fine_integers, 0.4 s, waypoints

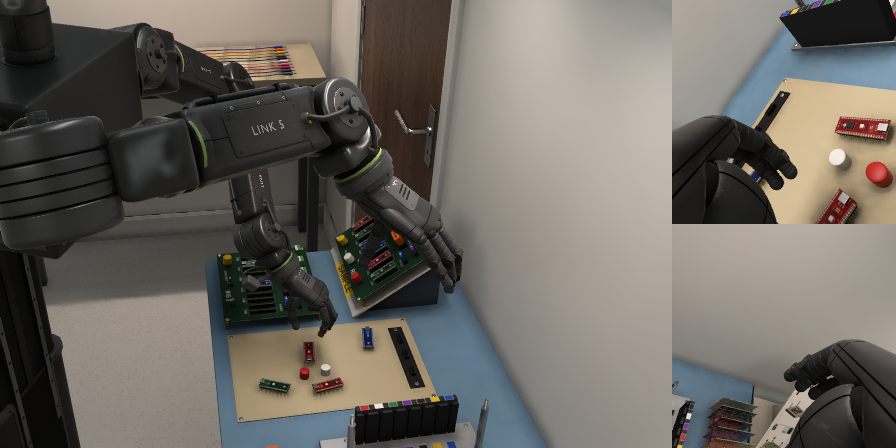R 560 -100 502, 0 0 -100, 100 0 0, 81, tips 13 -10 103, 18 89 104, 3 90 105, -11 90 102, -24 88 86. L 349 267 71, 0 0 -100, -100 -2 0, 36, tips 13 -15 104, 20 -63 106, 5 -64 105, -9 -34 56, -18 -33 50. Base. Camera 640 -829 1020, -19 82 -54, 97 24 3
55979,-10022,50208,22223,22199,-51,8060,1254,-1035,10329,1775,8899,10427,331,8962,10528,-1055,8990,10218,-2366,8784,8576,34939,26664,7132,-22428,21947,33,3618,1266,-1478,10440,1991,-6332,10557,528,-6381,10502,-874,-3365,5566,-1817,-3286,4964,0,0,0

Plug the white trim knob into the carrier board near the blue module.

56020,-10075,50179,22224,22203,-63,8060,1252,-1034,10329,1776,8898,10428,330,8961,10529,-1056,8989,10218,-2367,8783,8577,39236,22923,4464,-20901,23455,82,3586,1297,-1504,10448,1989,-6267,10551,516,-6343,10576,-835,-3405,5517,-1793,-3328,4925,5,2,-3
